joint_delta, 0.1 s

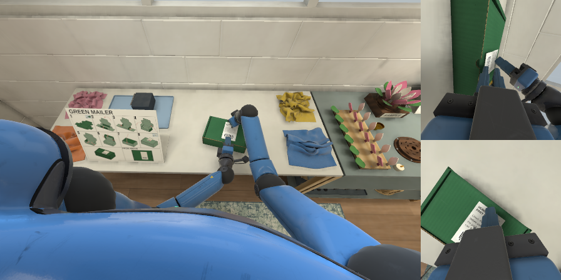R joints -20 28 70 7 -71 -27, 653 20 93, 38 26 -89, 70 -71 9, 0. L joints -42 -6 93 -65 -49 163, 526 25 101, 94 9 -34, 34 -1 94, 12. Torso joints 687. Base. Head 13 60. Camera 94 15 836, 49 12 -86, 23 -97 0

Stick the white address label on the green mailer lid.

R498495508499495502500 L528440581526517460500 B500500500 E499500
